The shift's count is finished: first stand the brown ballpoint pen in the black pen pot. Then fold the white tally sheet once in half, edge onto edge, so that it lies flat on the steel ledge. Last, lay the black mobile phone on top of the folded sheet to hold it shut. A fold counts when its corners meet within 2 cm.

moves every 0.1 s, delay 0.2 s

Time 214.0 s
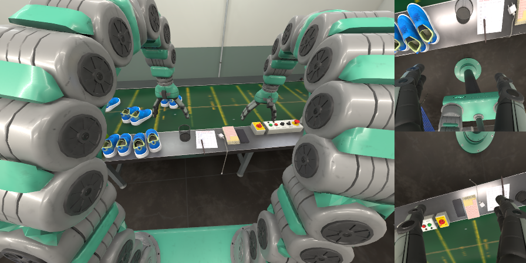C544 R574603378500600500401500512126t500425646i512574647m488574647e562514319 L469592370500600500599500488126t500575645i512426647m488426647e458510309

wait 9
R499501500
R495505501500499500500t500506500i500494500m500494500
R489512502500498500500t500512500i500489500m500489500
R480522502500497500500t500511500i500489500m500489500
R473530503500496500500t500510499i500490499m500490499
R467536505500495500500t500507500i500489500m500489500
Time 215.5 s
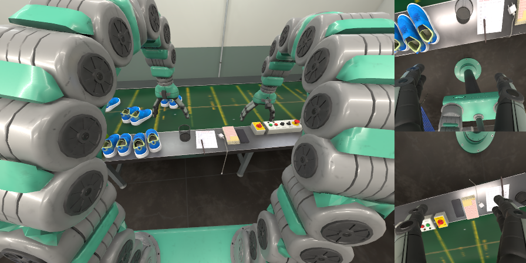C544 R572605378500600500401500511119t500431646i512568647m488568647e561515319 L469592370500600500599500488126t500575645i512426647m488426647e458510309

R463539505500494500500t500506500i500489500m500489500
R461542505500493500500t500505500i500488500m500488500
R461543504500493500500t500506500i500489499m500489499
R462541506501494501500t500507500i500489494m500489494
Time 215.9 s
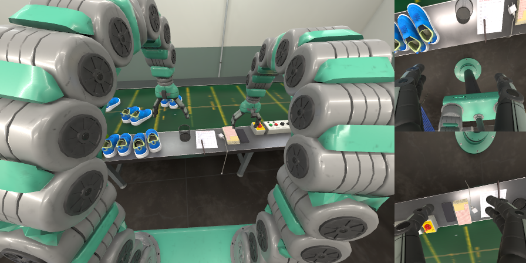C544 R559619380500600500400500504095t500442646i512554647m488554647e553520324 L469592370500600500599500488126t500575645i512426647m488426647e458510309

R462541505501494501500t500508499i500488488m500488488
R462542505501494501500t500509498i500487485m500487485
R462542505500494500500t500509495i500489489m500489489
R462540506500495500500t500509492i500490495m500490495
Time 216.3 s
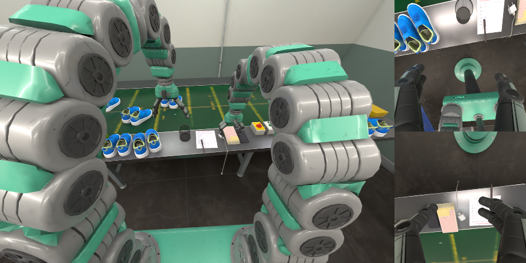C544 R543636383500600500400500495072t500449646i512539641m488539641e543529332 L469592370500600500599500488126t500575645i512426647m488426647e458510309

R463539505500496501500t500510488i500490498m500490498
R465537505501497501500t500512488i500495499m500495499
R467535506t500510492i500495500m500495500e472524514
R469534504t500507496i500496500m500496500e472525513
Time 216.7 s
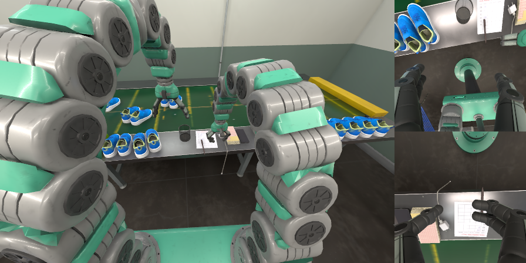C544 R528653384501600499401500488047t500462638i512526631m488526631e532539340 L469592370500600500599500488126t500575645i512426647m488426647e458510309

R471533504t500506499
R477528504t500505500
R485525502t500504500i500501500m500501500
R492521501t500505499i500497499m500497499
